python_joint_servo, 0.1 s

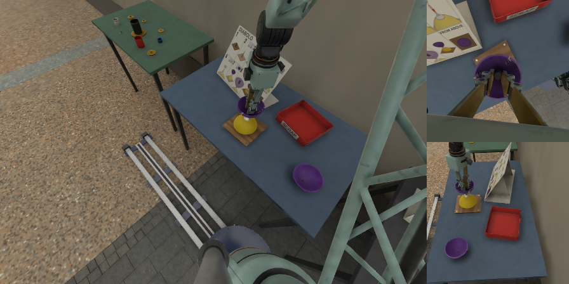R joints -48 35 113 0 32 -96, 502 517 167, 0 0 -100, -59 -81 0, 24. Torso joints 147. Camera 24 258 758, 33 35 -88, 73 -68 0
arm.servo_j([-0.830, 0.616, 1.964, 0.006, 0.562, -1.683])
arm.gripper.move(0.024)
torso.move(0.147)

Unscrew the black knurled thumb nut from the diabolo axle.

arm.servo_j([-0.830, 0.617, 1.964, 0.005, 0.562, -2.039])
arm.gripper.move(0.000)
